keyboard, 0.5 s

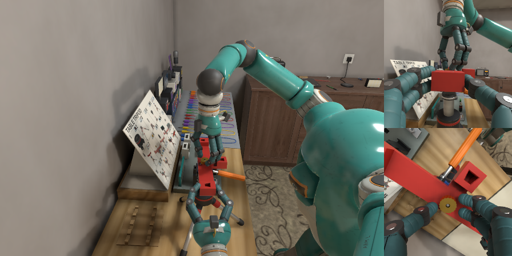R 47 446 652, -2 100 -2, 64 0 -77, 29, tips 0 -24 146, 12 23 147, -12 23 147. L 48 468 527, -6 -33 94, 100 2 7, 35, tips 0 27 145, 12 -26 146, -12 -25 146. Base. Camera 747, 1 47 88, 100 -1 0

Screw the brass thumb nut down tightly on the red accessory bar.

R> a1 s1 i1 q57 j1 x1 L> x15
